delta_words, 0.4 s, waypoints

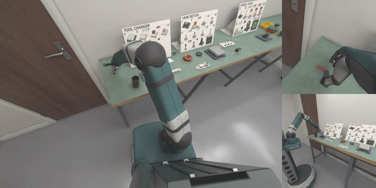R -234 594 598, -25 97 -7, -26 0 97, 20, tips 17 22 107, 17 70 108, 7 43 74. Base. Camera 1483, 0 85 52, 100 0 0

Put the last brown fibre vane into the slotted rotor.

R left 3 down 11 away 1 tipaway 0 close 8t500504500i500496500m499500500 B500500500
